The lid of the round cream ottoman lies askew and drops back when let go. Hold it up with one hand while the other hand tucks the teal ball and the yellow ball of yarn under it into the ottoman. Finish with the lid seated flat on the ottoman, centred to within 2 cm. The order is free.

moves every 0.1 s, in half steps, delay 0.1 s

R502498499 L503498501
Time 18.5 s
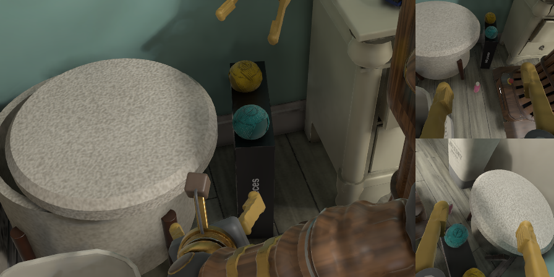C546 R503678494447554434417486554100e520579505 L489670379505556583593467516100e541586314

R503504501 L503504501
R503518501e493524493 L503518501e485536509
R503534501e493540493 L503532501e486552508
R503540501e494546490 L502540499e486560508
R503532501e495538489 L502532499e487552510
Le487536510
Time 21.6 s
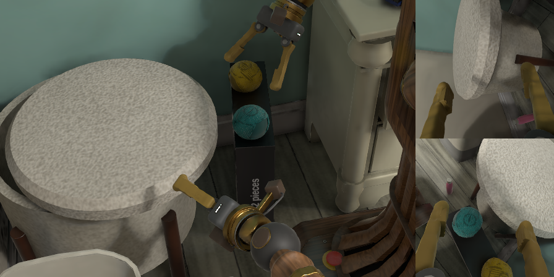C546 R505702490446570453425485564100e514594501 L480713422446539574557582499100e545667318

L505518565472488538500
L506514564471488537500
L507510557472490531500
L507506545478490525500
L506502529486494516500
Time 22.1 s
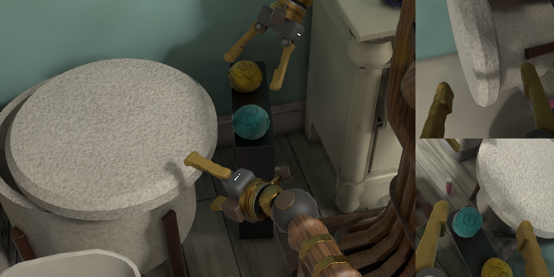C546 R505702490446570453425485564100e514594501 L481717436430536562533593484100e548679334

hold
hold
hold
hold
hold
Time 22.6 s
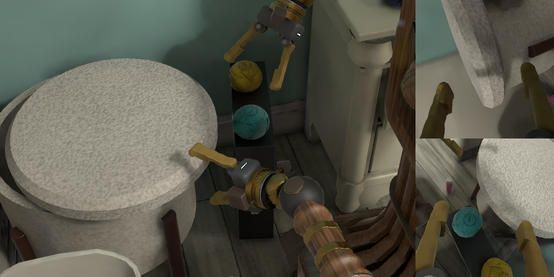C546 R505702490446570453425485564100e514594501 L481718440426535558527594479100e548681339

hold
R504498500 L503498501
hold
hold
hold
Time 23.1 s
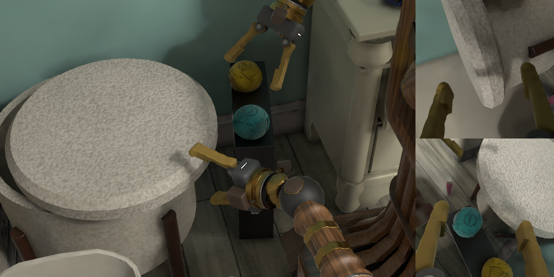C546 R505702490446570453425485564100e514594501 L481718440426535558528594479100e548681339

L483508518
L463518535
L447526547
L441528550
L443526549
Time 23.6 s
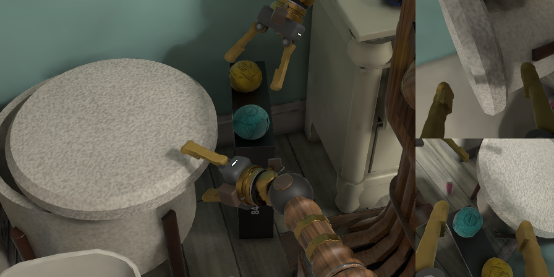C546 R505702490446570453425485564100e514594501 L476720444426535558527594479100e546681345

L449522543
L468514529
hold
hold
L500498500498498501463
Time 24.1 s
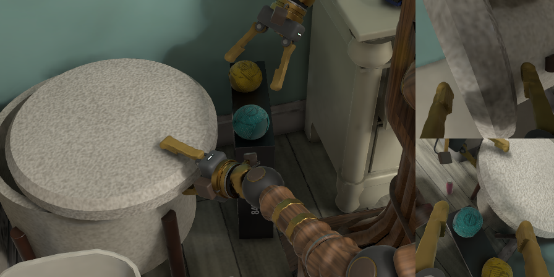C546 R505702490446570453425485564100e514594501 L467725452426535558528594479100e545680359

hold
hold
L503498501500500500500
hold
L503500498
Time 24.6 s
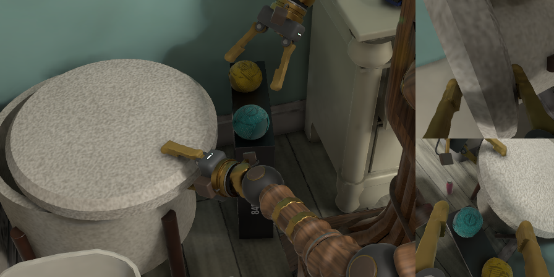C546 R505702490446570453425485564100e514594501 L466725452426534558527594479070e545681360

R503502501502502499500 L502494499498500497490
R507520503502510492500 L500466500500500493500
R513542506503518482500 L494436501503500489490
R517560508502526473500e489528502 L486410504505500485490
R523564507503528470500e500524523 L475394508506498482490
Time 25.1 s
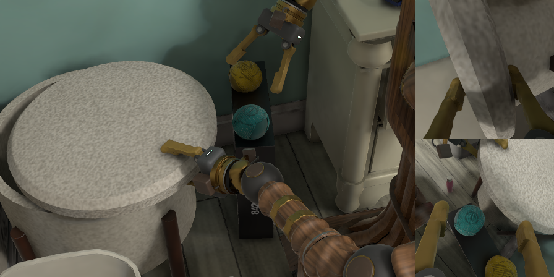C546 R506705490447573457428487568100e513595501 L466721452426535558529594480059e543678358

R536550506503530475500e510518539 L463388513505498481500
R548532501505526481500e512514539 L454388517504496479494
R540514501504518488500e510510524 L446390519503496477500
R523506500 L440396520502494476500
L434400522499494475500e461380563
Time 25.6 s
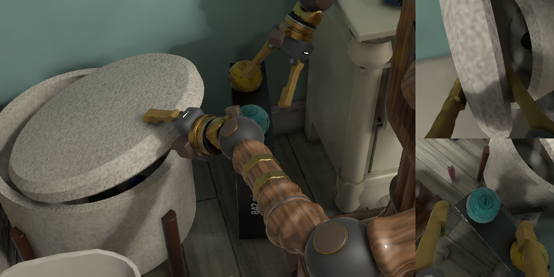C546 R513715491452582468441497581100e515599509 L460700455432545558543588483050e529657356

R504500500500500500500 L432406523499492475500
L433414520497492476500
L438424517499490479500
L455444511500492488500
hold
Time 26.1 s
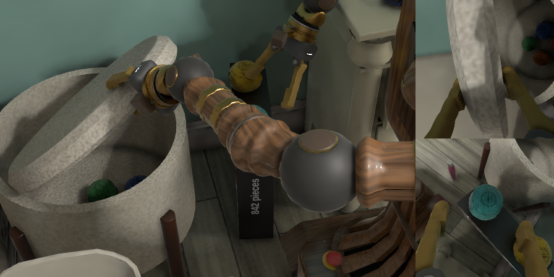C546 R514715491453582469442497581100e515600509 L447683460442560555561577480051e524633370

L489480497
hold
hold
L499488494506496506508
hold
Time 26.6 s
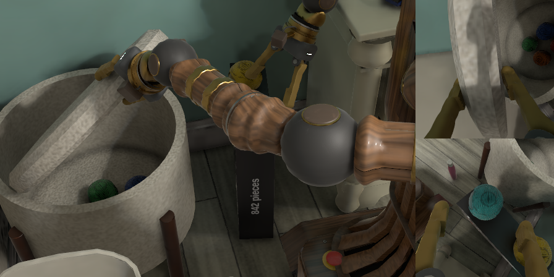C546 R514716491453582469442497581100e515600509 L444680461444563554564574480050e525631374

hold
R488522491501508502500e498524508
R473546483504516502500e498544524 L499492494502496503500
R463566478504522502500e493566523
R460570477505524504500e481576500 L501492495502496503505
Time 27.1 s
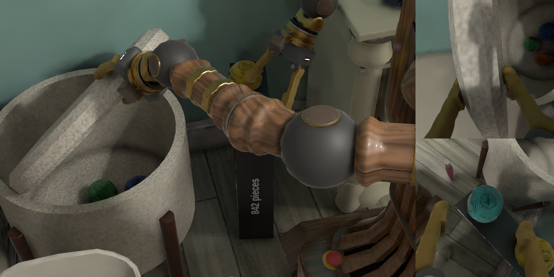C546 R512719490451582472445496583100e515603511 L444680461443562554564575481051e524631374

R463566478505524504500 L501492495502496503507
R467558480504520502500 L500492496502496503506
R480536486503514501500
R491518494
hold
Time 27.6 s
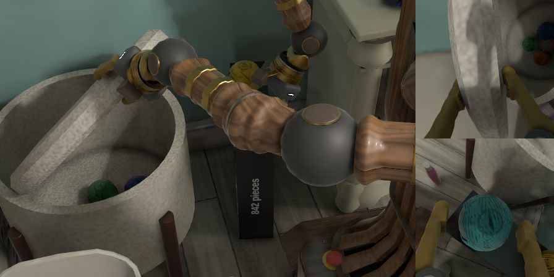C546 R504732486446582482459492591100e512617510 L444680461444563554564574481051e524631374

R502500499500500500460
R502498499500500500460
R502498499500500500460
R503498501500500500460
L500492496
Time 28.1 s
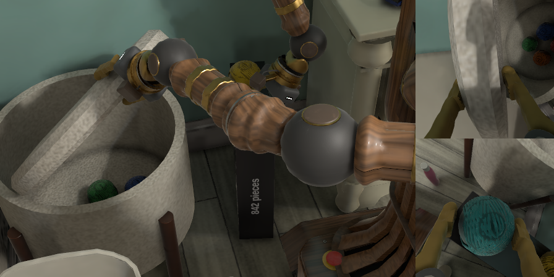C546 R504733485446582483460492591069e512618510 L444680461444563554564574480051e524631374

hold
R501500502500498500497
hold
hold
R502498499
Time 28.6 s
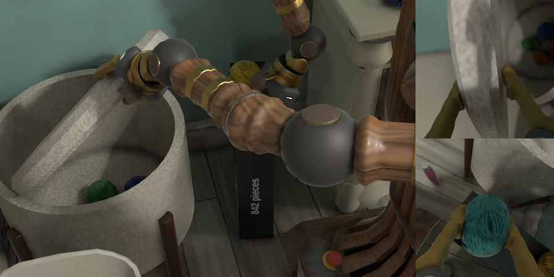C546 R504733485446582483459492591046e512618510 L444680461444563554564574480050e524631374

hold
hold
hold
R478478499500500507500
R452456499500498512500
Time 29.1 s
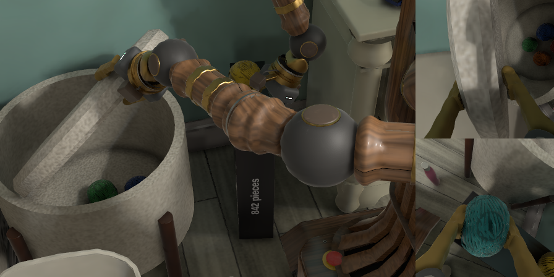C546 R504733485446582483459492591046e512618510 L444680461444563554564574481050e524631374

R422440499499496514500e503438489
R401434499500494516500
R387438499500494516500e514448503
R378446500500496519500
R372456498500496519500
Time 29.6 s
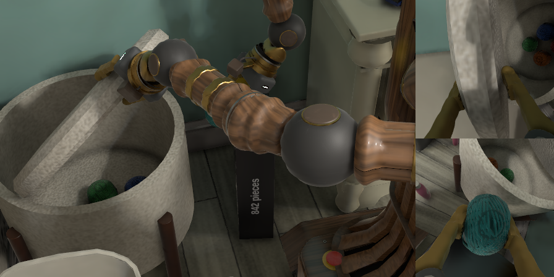C546 R487722485439577481458488590046e514606510 L444680461444563554564574481051e525631374

R370472495500494519500
R373498488500494519500
R379526482503494520500e472572477
R384548475503496517500e465596465
R390560469506500513500e459602441
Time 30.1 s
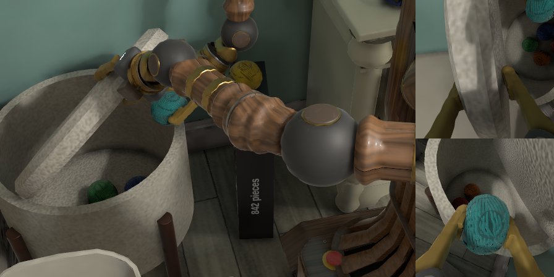C546 R460719483430568478456483588046e513608510 L444680461444563554564574481051e525631374

R395568466506504510500
R402574462507506507500
R406582461505508501500e477628420
R416590462507510496500e489634417
R436600471507514484500
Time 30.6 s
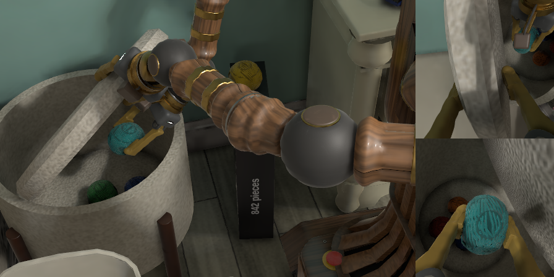C546 R436734476425564483459476588046e506628498 L444680461444563554565574480051e524631374

R460608480508514474500
R492602491507512465500
R523590503505510459500
R545570512503508458500
R554554519502506461500
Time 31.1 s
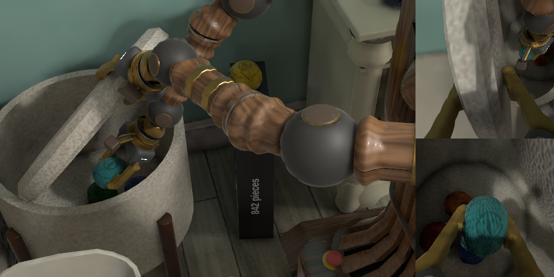C546 R427756473438578492462479590046e507650483 L444680461445563554565574480051e525631374

R551536518502504468500
R544524515502502476540
R531510509501502486540
R520502506500500493540
R511496503501500497533
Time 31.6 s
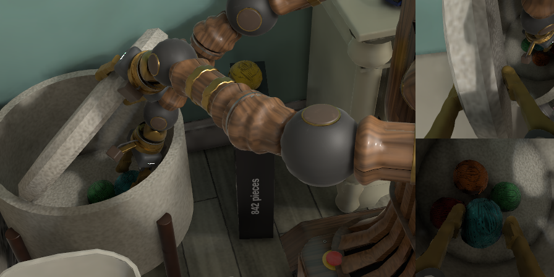C546 R435765476456590494461487591067e510656481 L444680461445563554565574480051e525631374

hold
hold
hold
hold
hold
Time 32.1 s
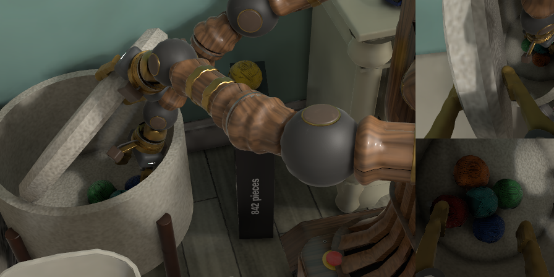C546 R436766477457590495461487591100e510657481 L444680461444563554565574480050e525631374

hold
hold
hold
R506490499
hold
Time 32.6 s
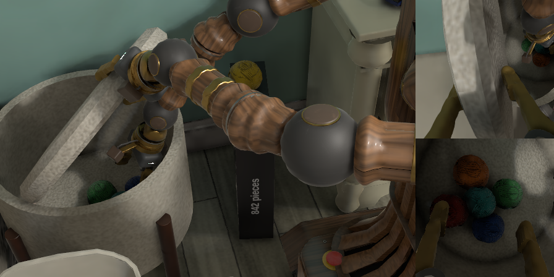C546 R436766477457590495461487591100e510657481 L444680461444563554565574480050e525631374

hold
hold
R490478495501500513500
R471460492502498527500
R460438489502498538500
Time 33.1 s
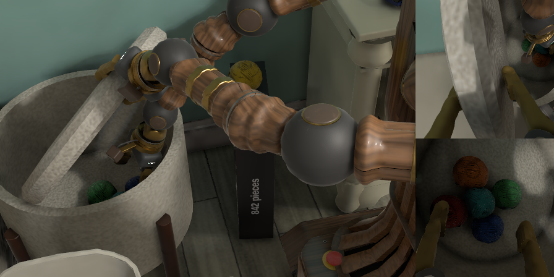C546 R435765477456590495461486591100e509656481 L444680461444563554565574480051e525631374

R464420491503496543500
R484400500503498543500
R511386510503498540500
R542382523502500529500
R566388532503504520500
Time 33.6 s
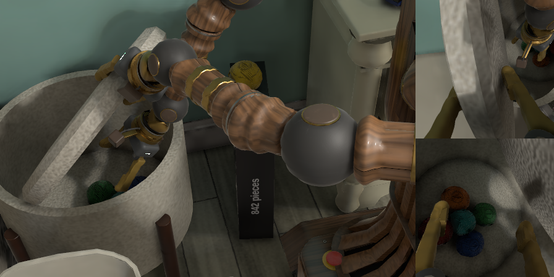C546 R429748476432573495465474590100e505640483 L444681461444563554565574480050e525631375

R584400538500506512500e501402539 Le504512502
R596412542499510505500e509414541
R603426550496512500500e516426549
R608436554493516500500e522436555
R611448559489520497500e526448557
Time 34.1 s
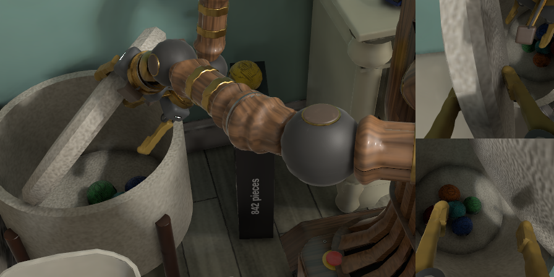C546 R446728484425567499473471592100e506617494 L444681461444563554565574481051e525631375

R614458564488524496500
R617470569488528491500
R619480572487530487500
R619488572487530482500e540478565
R619492575487530482500e540480558
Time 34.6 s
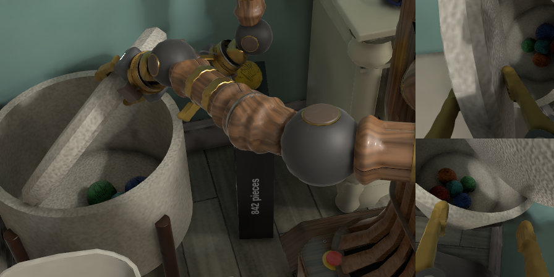C546 R470719497429570506488479597100e514606510 L444681461444563554565574480051e525631375

R620494574489532481500e544482557
R622496573489532481500e561486573
R623492568489532481500e567484571
R624488560489530481500e562478556
R609484548491528485500
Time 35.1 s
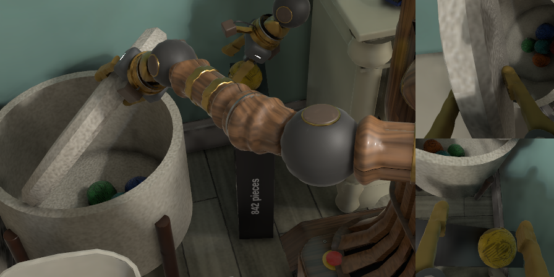C546 R495717513441579514509489599100e527601526 L444681461444564554565573480051e525631375

R591484538494522487500
R560488525496514490500
hold
hold
hold
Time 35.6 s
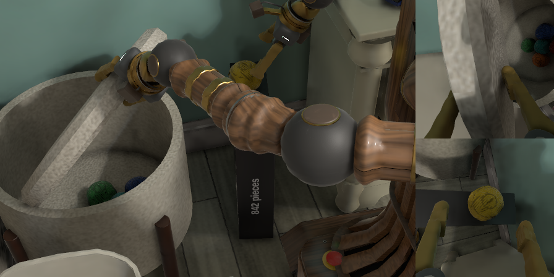C546 R512715520450585517522493597100e536596533 L444681461444564554565573480051e525631375

hold
hold
hold
hold
R503498505
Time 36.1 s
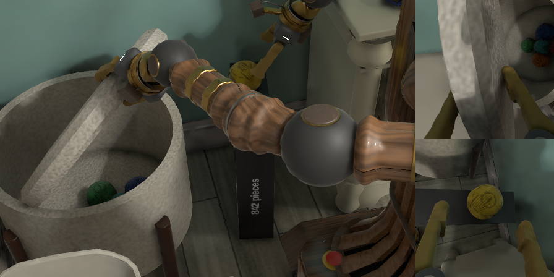C546 R512715520451585518522493597100e536596532 L444681461445564554565573480051e525631374

hold
hold
R503496501
hold
hold
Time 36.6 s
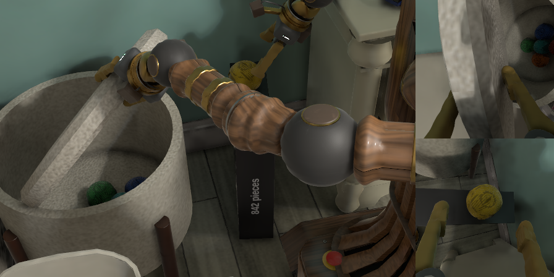C546 R512715520451585518522492597100e536596533 L444681461445564553565573480051e525631375

R490522506500504504500 L499484494
R477546512501506506500
R465566516500508507500e480582513
R461570517500508507500e475582506
R463566516501508509500
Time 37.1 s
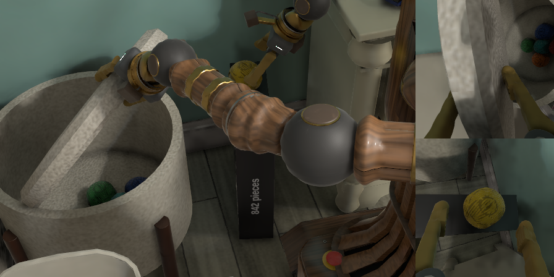C546 R508723522449584520526493596100e535604535 L444681461445564553565573480051e525631374

R469558514500506507500
R482536509500504504500
R491516505
hold
R501498502501500502460
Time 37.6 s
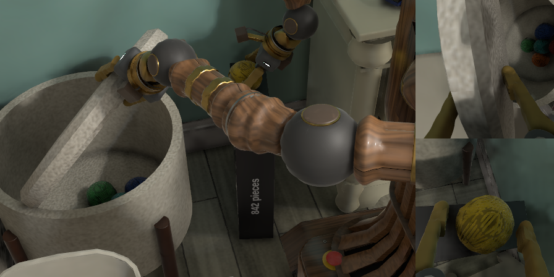C546 R502733524447582522529494595100e534616536 L444681461445564553565573479051e525631374

R503498501500500500460
R503496501500500500460
R503496501500500500466
hold
R503496501500500500497
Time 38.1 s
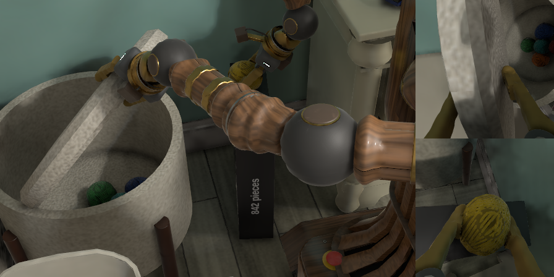C546 R502733524447582522529494595049e534616537 L444681461445564553565573479051e525631375

hold
hold
hold
R501498502
hold
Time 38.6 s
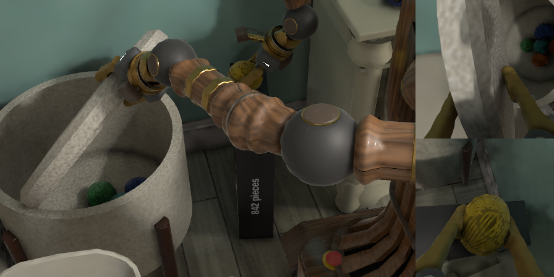C546 R503733524447582522530494595047e534616537 L444681461445564553565573479051e525631375

hold
hold
hold
R497486495505496511500
R486476485508492521500
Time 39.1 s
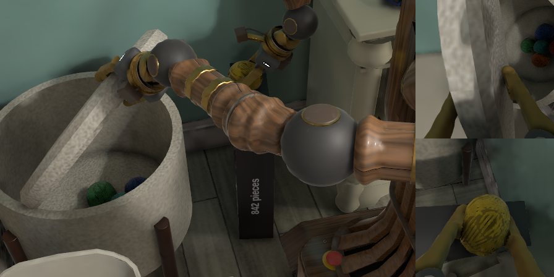C546 R502733524447582522529494595046e534616537 L444681461445564553565573480051e525631375

R465462465514488531500
R442452447518486533500e454522463
R421446429520486532500e431512441
R409444420519488528500
R401448415518490522500
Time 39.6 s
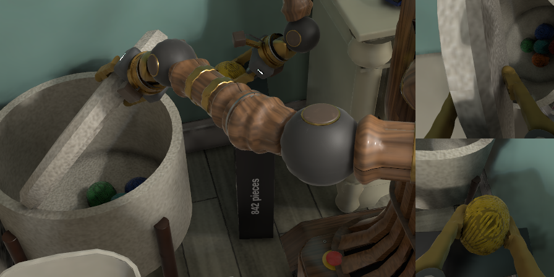C546 R491725514429566525523488597046e529619533 L444681461445564553565573480051e525631375

R397452413515490517500
R395458412515492512500
R396466414512490509500e437492405
R396480418510486505500
R403496426507480500500
